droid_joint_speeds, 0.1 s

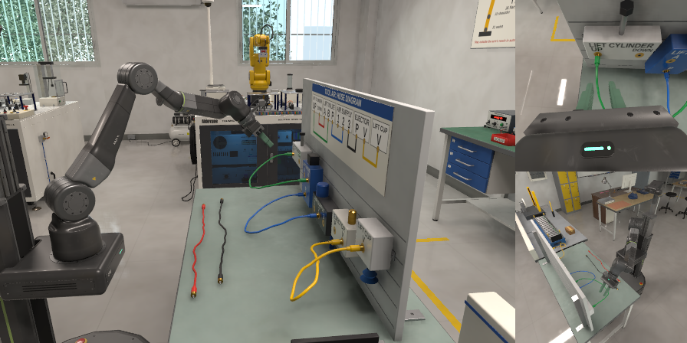R joints -38 43 60 -29 43 46, 719 349 230, 66 9 -75, 13 -99 0, 28. Torso joints 394. Base. Camera 542 -1083 570, 9 95 -31, 100 -9 0

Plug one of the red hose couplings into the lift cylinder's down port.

[0.15, -0.55, 0.71, 1.08, -0.52, -1.71, 0.75, 0.000, 0.000, 0.000, 0.00]
